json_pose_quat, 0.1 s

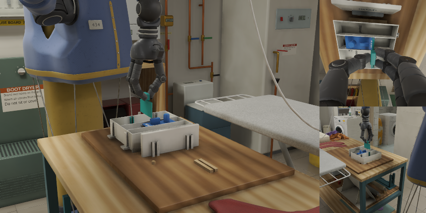R 671 -251 181, -5 -2 -100, -31 -95 4, 6, tips 0 -14 176, 15 14 177, -15 14 178. Camera 1494 -1053 429, -67 70 -25, 73 69 -1
{"arm": {"position": [0.671, -0.251, 0.181], "rotation": [0.016, 0.987, -0.159, -0.024], "gripper": 0.006, "thumb": [0.000, -0.014, 0.176], "index": [0.015, 0.014, 0.177], "middle": [-0.015, 0.014, 0.178]}}

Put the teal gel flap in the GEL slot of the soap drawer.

{"arm": {"position": [0.631, -0.244, 0.180], "rotation": [0.017, 0.987, -0.159, -0.034], "gripper": 0.000, "thumb": [0.000, 0.006, 0.166], "index": [0.015, 0.000, 0.171], "middle": [-0.015, -0.002, 0.171]}}
